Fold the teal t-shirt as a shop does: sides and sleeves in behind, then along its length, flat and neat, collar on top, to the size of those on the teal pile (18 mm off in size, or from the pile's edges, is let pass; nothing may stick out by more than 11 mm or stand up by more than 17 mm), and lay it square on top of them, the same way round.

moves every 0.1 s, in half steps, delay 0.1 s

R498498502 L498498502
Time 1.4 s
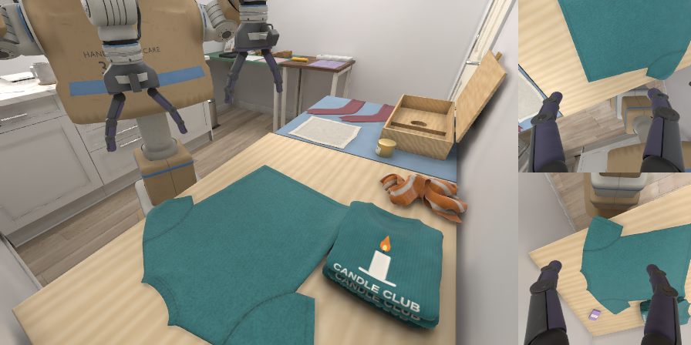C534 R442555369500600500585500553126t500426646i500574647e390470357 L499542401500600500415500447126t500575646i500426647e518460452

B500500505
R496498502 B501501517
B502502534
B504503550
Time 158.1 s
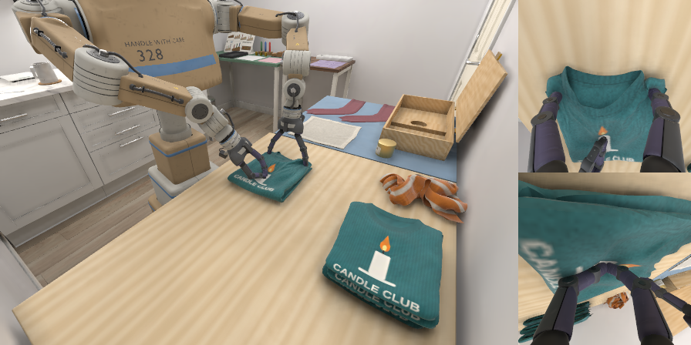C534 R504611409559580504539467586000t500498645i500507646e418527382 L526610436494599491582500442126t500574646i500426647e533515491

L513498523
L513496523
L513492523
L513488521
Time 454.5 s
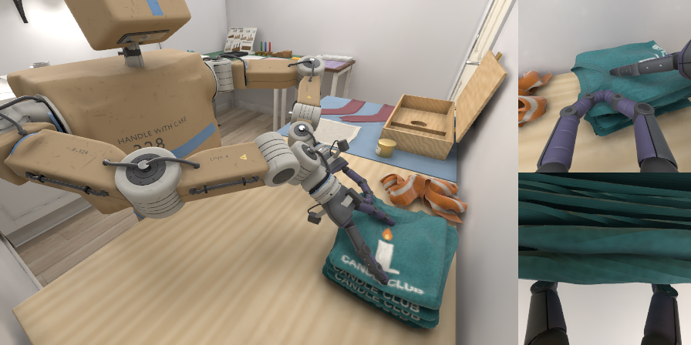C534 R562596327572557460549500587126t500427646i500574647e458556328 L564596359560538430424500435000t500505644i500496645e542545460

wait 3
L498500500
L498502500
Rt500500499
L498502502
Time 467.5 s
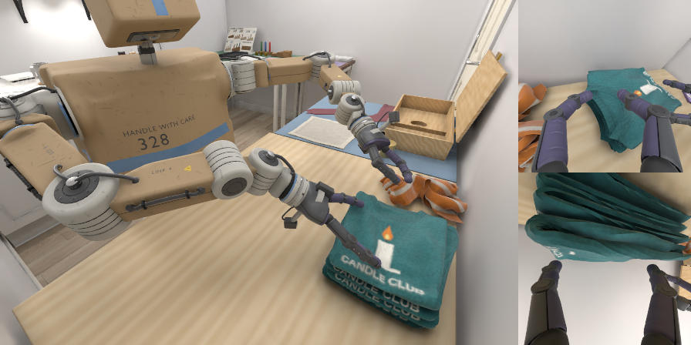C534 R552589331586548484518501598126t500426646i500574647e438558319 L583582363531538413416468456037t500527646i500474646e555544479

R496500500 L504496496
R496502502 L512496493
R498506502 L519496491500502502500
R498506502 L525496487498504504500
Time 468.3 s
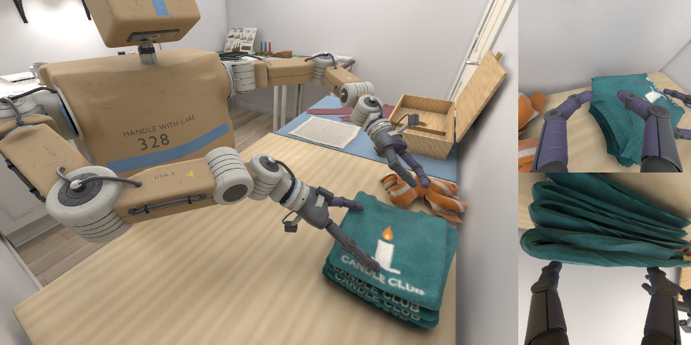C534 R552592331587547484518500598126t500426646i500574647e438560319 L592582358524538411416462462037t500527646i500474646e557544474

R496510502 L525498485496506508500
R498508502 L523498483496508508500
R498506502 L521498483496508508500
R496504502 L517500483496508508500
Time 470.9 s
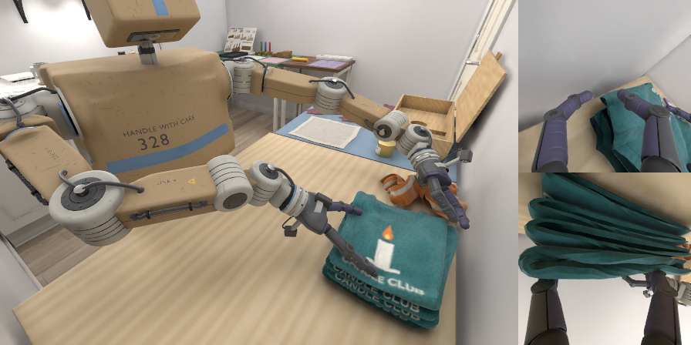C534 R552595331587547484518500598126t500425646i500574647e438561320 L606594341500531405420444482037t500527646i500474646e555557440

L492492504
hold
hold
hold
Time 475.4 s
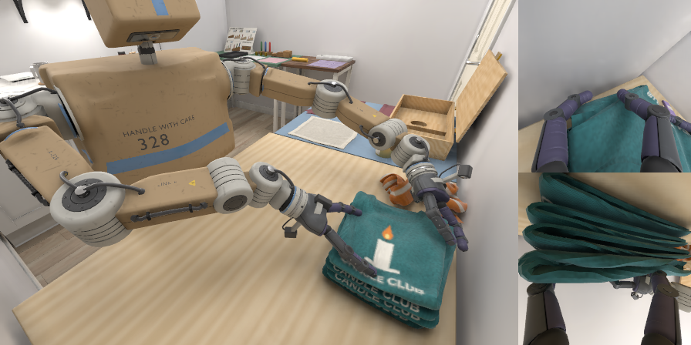C534 R552596332587547485518500598126t500426646i500574646e437562320 L596594328499531405419443482037t500527646i500474646e554557434

L486496505
L486496505
Ri500499501 L488496507
L487496509
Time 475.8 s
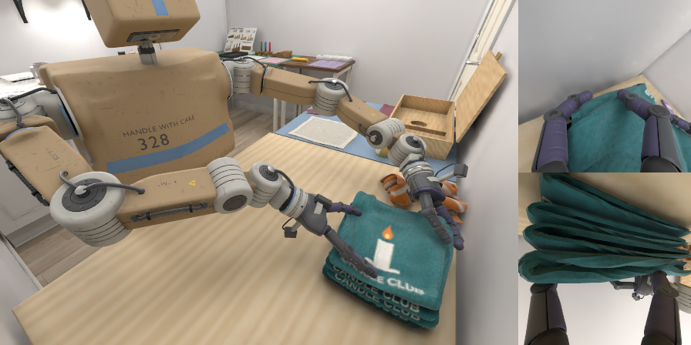C534 R552596332587547484518500598126t500426646i500574646e437562320 L594595328499531405419443482037t500527646i500474646e555557437

L490496507
Ri500498501 L492496508
hold
L494498504
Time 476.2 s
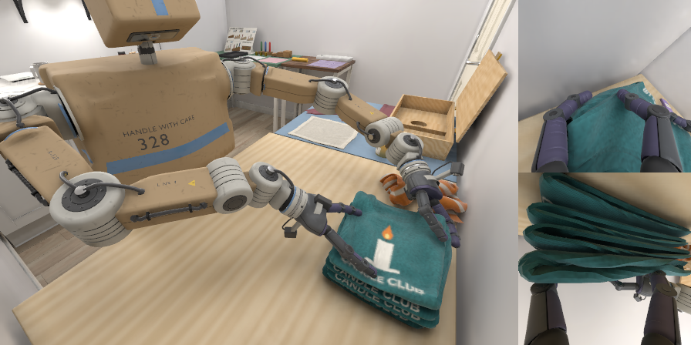C534 R552596331587547485518500598126t500426646i500574647e437562320 L593594329499531405419444483037t500527646i500473646e555556439

hold
hold
L498498500
Rt500499499 L500496500
L502496500i500500501
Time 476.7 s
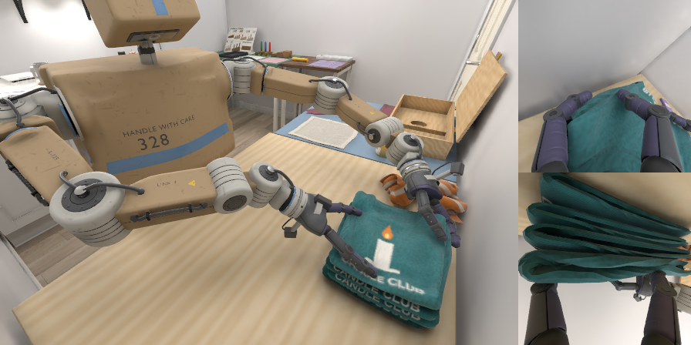C534 R552596331587547485518500598126t500425646i500574647e437562320 L593594329499531405419444483037t500527646i500474646e555556439

L502494498t500506500i500494501
L498492496502500500500t500509500i500490500
Ri500498500 L494490496506500500500t500508500
L492490496510502499500
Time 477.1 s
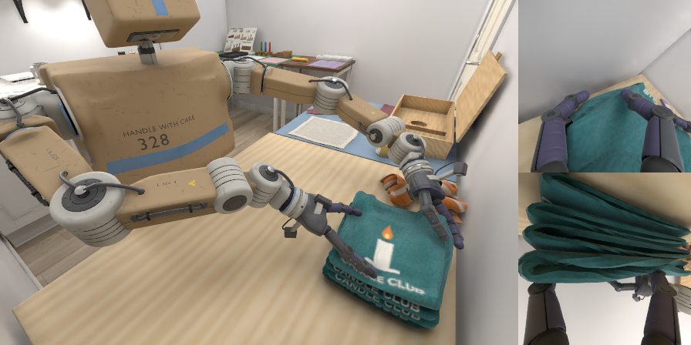C534 R552596332587547485518500598126t500425645i500574647e437562320 L594594329499533406420444482053t500535646i500466647e555555437

Rt500501500 L492490496512504499500i500498500
L490490493514504499500
L488490493514504499500
Rt500500501 L488492493516504499500
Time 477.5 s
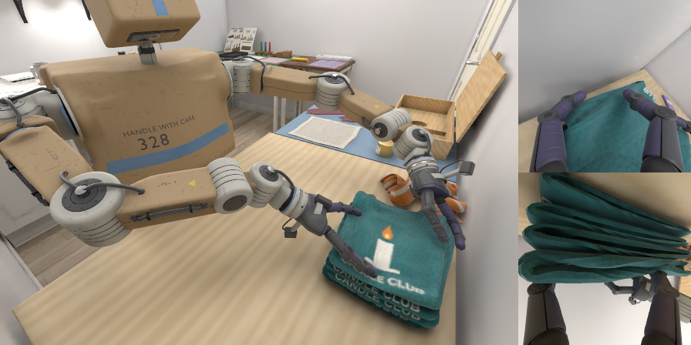C534 R552596331587547485518500598126t500426645i500574646e437562320 L593593327496541409418446479056t500536646i500464647e554551433

Ri500498501 L488494495518504499500
L490494493518504499500
L490494493516504499500
L490496493516504499500
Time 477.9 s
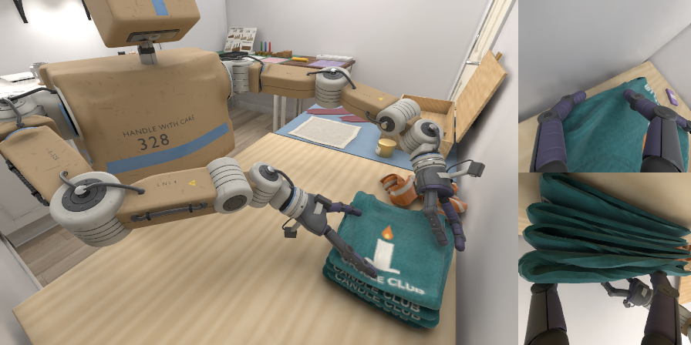C534 R552596331587547485518500598126t500425646i500574646e437562320 L592593326494552415418449475056t500536646i500464647e551546425

L490494495514504499500
L488494493512502499500
L486494493508502498500
L485496491
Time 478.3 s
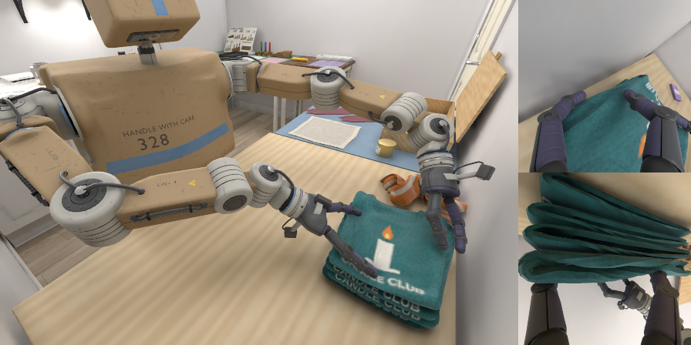C534 R552596331587547485518500598126t500425646i500574646e438562320 L591592324492559420417452473056t500536646i500464647e546545417

L483496491504500500500
Ri500497502 L481498489502500500500
L479496487
Rt500500499 L479498487
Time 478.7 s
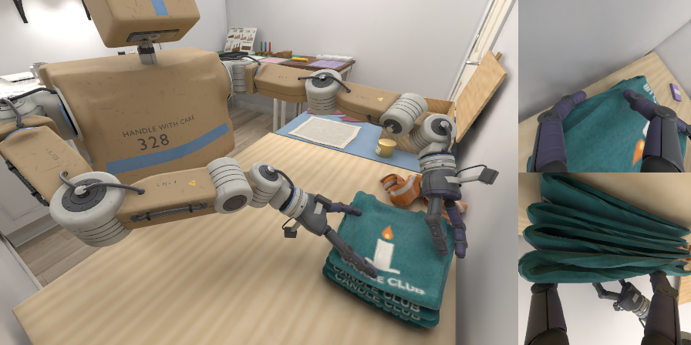C534 R552596332587547485518500598126t500425646i500574647e438562320 L588593320492560421417452473056t500536646i500464647e543547413

L479498485
L479498485
L479498485
Ri500498500 L481496489
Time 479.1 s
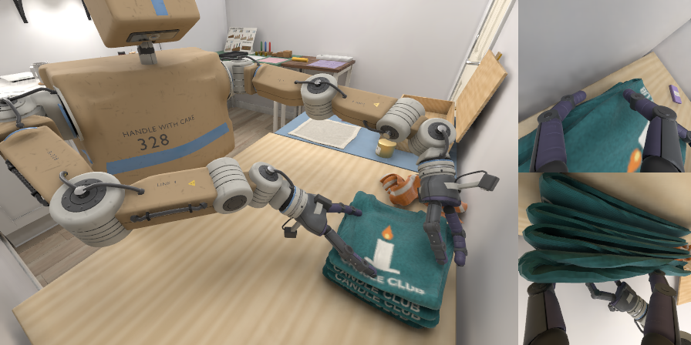C534 R552596332587547485518499598126t500425645i500574647e437562320 L585593316492560421417452472056t500536646i500464647e540549409

L481498491
L484498495e500504502
Rt500500501 L486498499e502500502
L488496503e502498502
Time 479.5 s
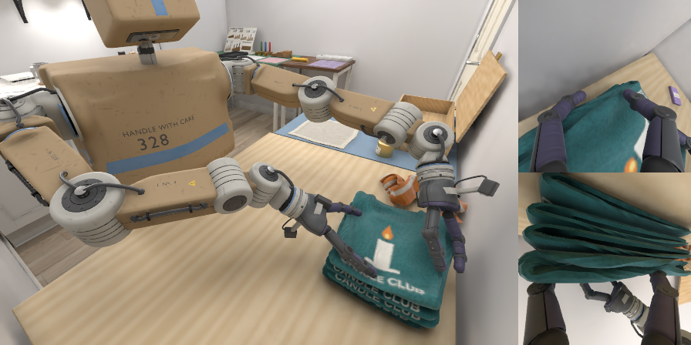C534 R552596332587547485518500598126t500425646i500574646e438562320 L584593314492560421417452472056t500536646i500464647e539549408

Le504496504
Rt500501500 L490496505
L490496507
L489496509
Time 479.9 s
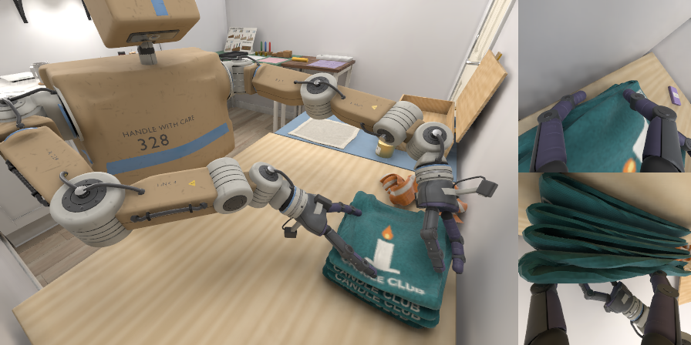C534 R552596332587547485518500598126t500426646i500574646e438562320 L583593314492560420417452473056t500536646i500464647e541547410

L487496509
L487496509
L487496511
L489498511
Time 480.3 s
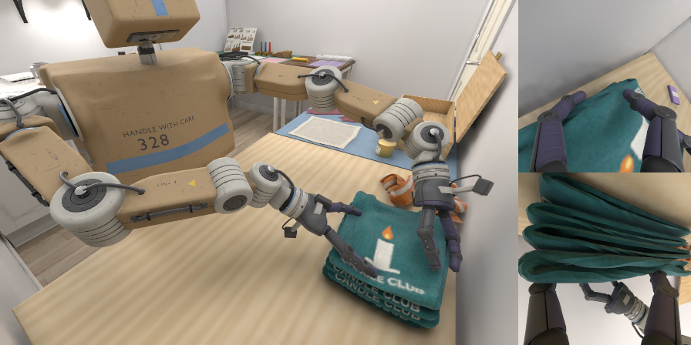C534 R552596332587547485518500598126t500426646i500574646e438562320 L582593315492560420417452472056t500536646i500464647e545544415

L489496511
Ri500498501
L492496506
hold
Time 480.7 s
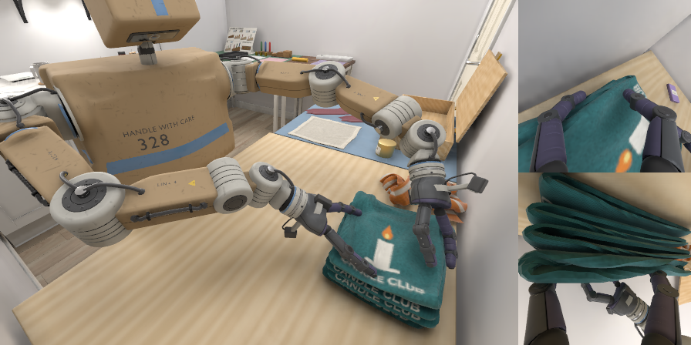C534 R552596332587547485518500598126t500426646i500574646e438562320 L581593316492560420417452473056t500536646i500464647e546542417

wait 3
Rt500501501 L496498504
Li500501499
Rt500502501
Rt500501500
L494498504
hold
hold
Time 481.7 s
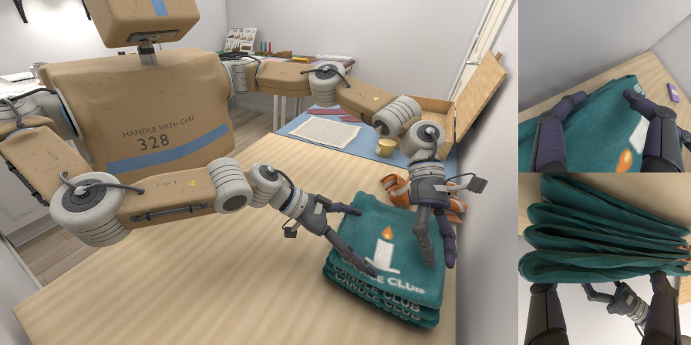C534 R552596331587547485518500598126t500426646i500574646e438562320 L581594317492560420417452473055t500536646i500465646e546542417

Li500499501
hold
L494496504
L492496506
L492494508
L490494507
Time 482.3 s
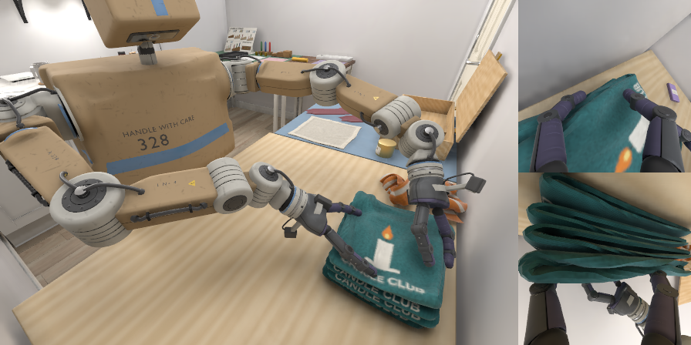C534 R552596331587547485518500598126t500426646i500574646e438562320 L580593317492560420417452473056t500536646i500464647e547541419

L490496507
L492496508502500498500
L492496508
Rt500501501 L492498508
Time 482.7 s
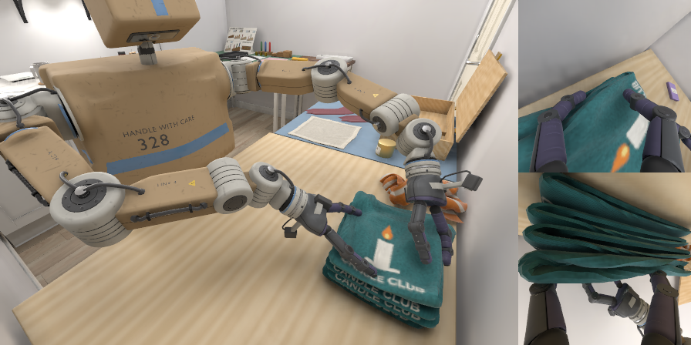C534 R552596331587547485518500598126t500426646i500574646e438562320 L580593318492561421416453472056t500536646i500463647e548540420

Ri500497502 L492498508
L496496508
Rt500501500 L497496510
Ri500497501 L501496512
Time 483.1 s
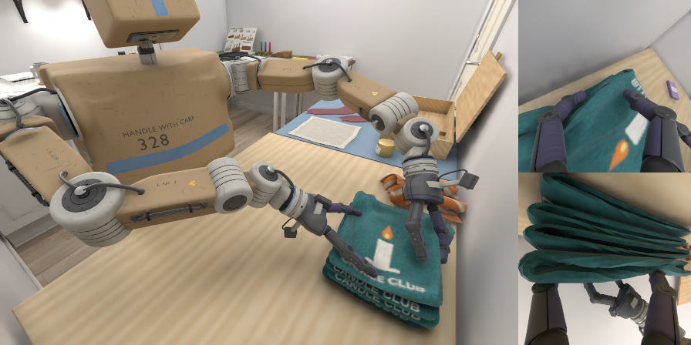C534 R552596332587547485518500598126t500427647i500574647e437562320 L579593320492561421416453472056t500536646i500464647e549539422

Rt500500499 L503496514i500500499
L503498516
Rt500499500 L505498516
L507496514i500499500
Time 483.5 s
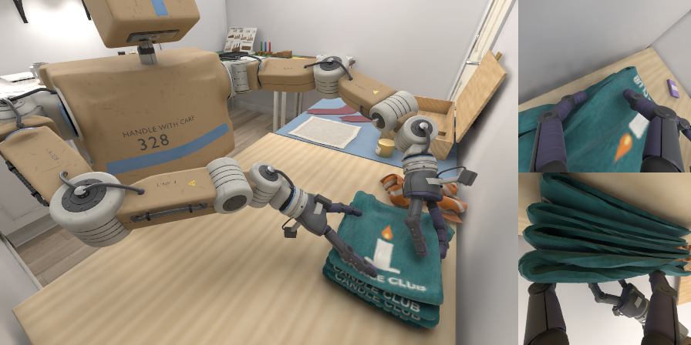C534 R552596332587547485518500598126t500426646i500574647e437562320 L581593322492561421416453472055t500536646i500465646e550539425

Rt500501500i500498500 L507496516
Rt500501500 L507496516
L507496516
Rt500501501 L507496514i500498501
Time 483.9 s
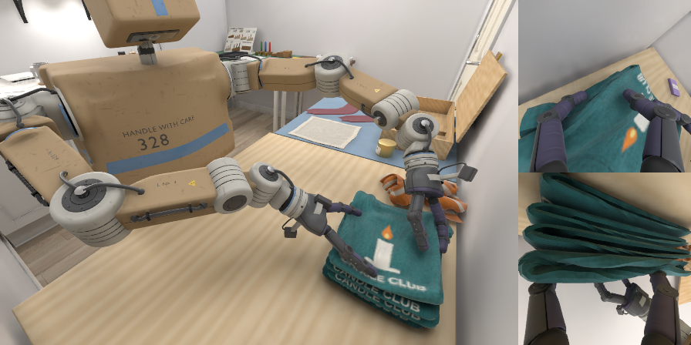C534 R552596332587547485518500598126t500426646i500574646e438562320 L583593325492561421416453472055t500536646i500465646e551538427

L505498514
L505498516
L505498516
L505498516
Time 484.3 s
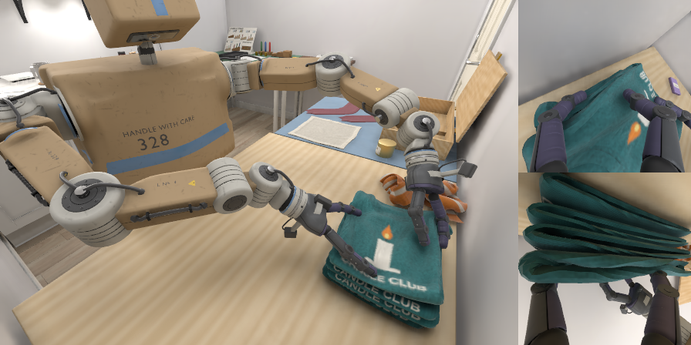C534 R552596332587547485518500598126t500427647i500574646e438562320 L585593328492561421416453472055t500536646i500464647e552538429

L505498516i500498500
L505496518
L505496518
Rt500500499 L505498516
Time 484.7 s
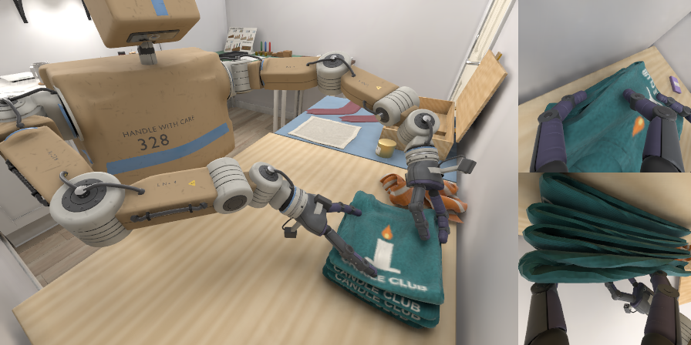C534 R552596332587547485518500598126t500427647i500574646e438562320 L587593331492561421416453472056t500536646i500464647e553538431

L505498514
Rt500499500i500497502 L505498514
L505496514i500497500
Rt500501501 L503496514
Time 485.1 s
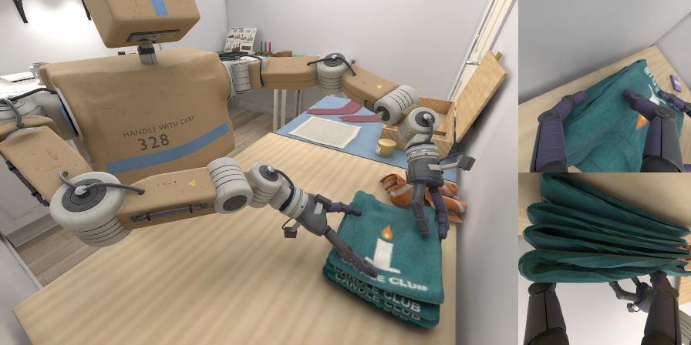C534 R552596332587547485518500598126t500426646i500574647e437562320 L589593334492561421416453472055t500536646i500465647e554538433

L503496512
Rt500501500 L501498510
Ri500498501 L502498508
Rt500499500 L500498508
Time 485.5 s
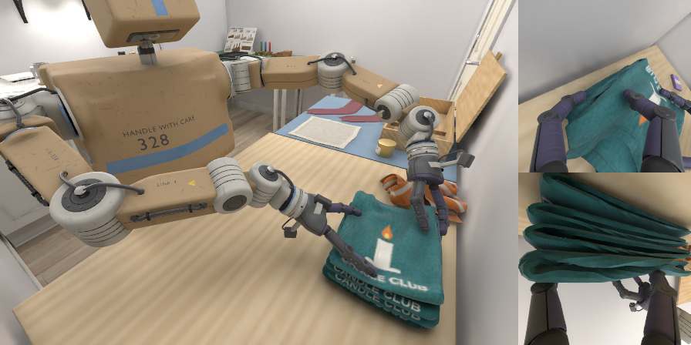C534 R552596332587547485518500598126t500427647i500574647e437562320 L590593336492561421416453472055t500536646i500464646e554538435

L500496508i500497500
Ri500497500 L500496506
Rt500500499 L500496504
hold
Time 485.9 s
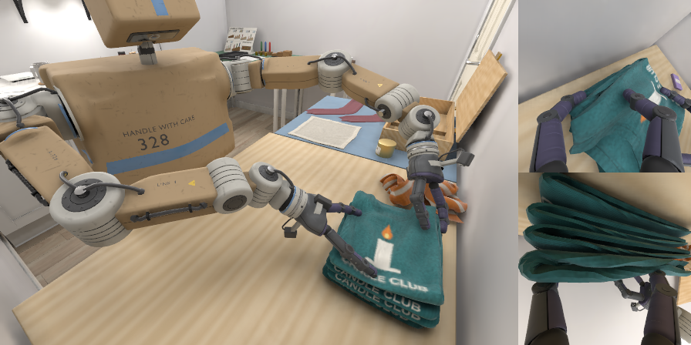C534 R552596332587547485517500598126t500426646i500574647e437562320 L591593337492561421416453472056t500536646i500464646e555538435

Rt500499499
Ri500498501 L496496502
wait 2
Rt500501500
Rt500501501
Rt500502501
L498496500i500499501
hold
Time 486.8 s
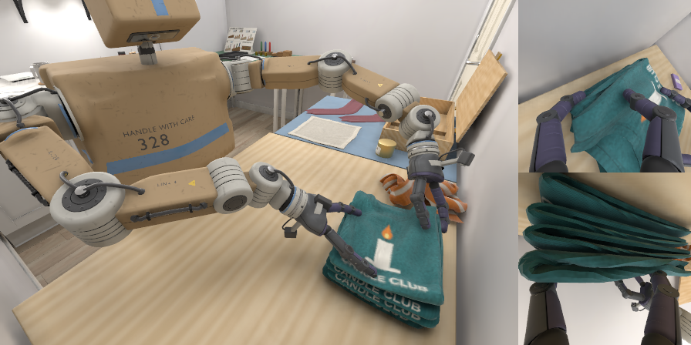C534 R552596332587547485518500598126t500427646i500574646e437562320 L591593337492561421416453472057t500536646i500463647e555538435

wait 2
Ri500498502 L496498500
L498498498i500500499
L500496498
Ri500497501 L502496496
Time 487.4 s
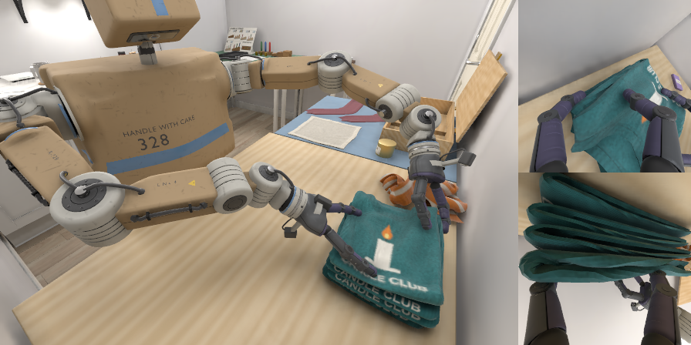C534 R552596331587547485518500598126t500427646i500574647e437562320 L591593337492561421416453472056t500536646i500464647e554538434

L502496496i500501500
L502496496i500501500
L502496496
Ri500497500 L502496496498500500500
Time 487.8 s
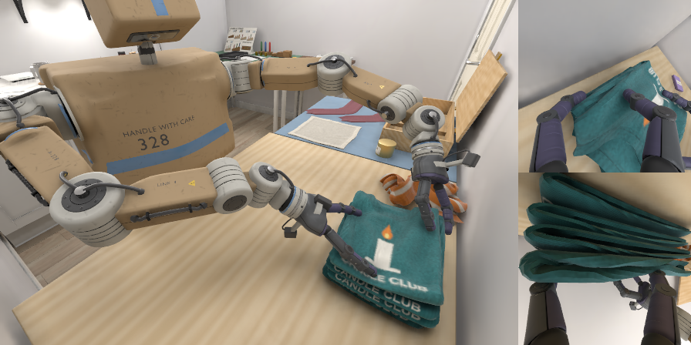C534 R552596332587547485518500598126t500427646i500574647e437562320 L593593336492561421416453472056t500536646i500464646e553540431

L502496496
Rt500501501 L502496498
L500496498500500500500
L500496498
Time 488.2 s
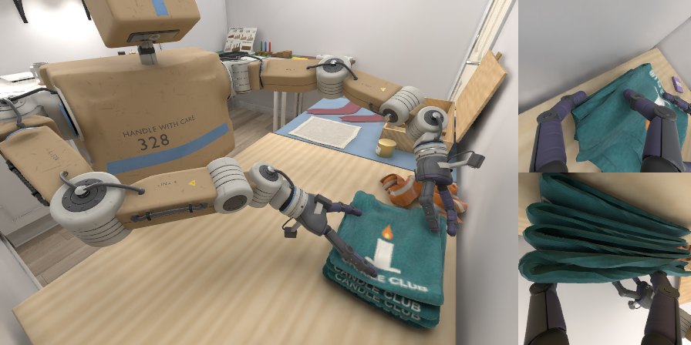C534 R552596332587547485518500598126t500427647i500574646e437562320 L594593335492560421416453473056t500536646i500464646e553541429

Rt500501500
hold
Rt500500499i500498502
hold
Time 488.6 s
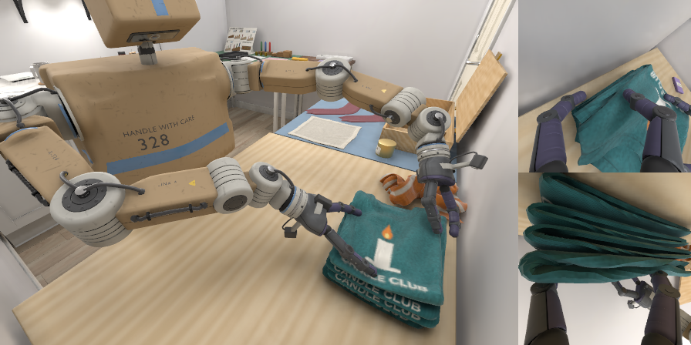C534 R552596332587547484518500598126t500427646i500574646e437562320 L595593334492560421416452473056t500536646i500464646e552542428

Ri500497502
L496490504
Rt500500501 L498482504
Rt500501501i500497501 L500474506
